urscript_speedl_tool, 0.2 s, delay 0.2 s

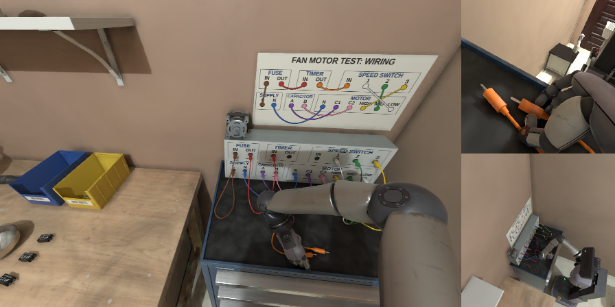R 226 570 225, 57 82 1, 2 0 -100, 7, tips 15 25 91, 15 53 92, 6 36 62, -9 34 56. Base. Head 6 38. Camera 1529, 0 61 79, 100 0 0

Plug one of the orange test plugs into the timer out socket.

speedl(in_tool([0.000, 0.000, 0.000, 0.00, 0.00, 0.00]), a=5)
rq_move(253)
set_thumb([0.001, -0.008, -0.004])
set_index([-0.002, -0.006, -0.009])
set_middle([0.000, 0.000, 0.000])
set_ring([0.000, 0.000, 0.000])
set_base([0.000, 0.000, 0.00])
set_head([0.00, 0.00])
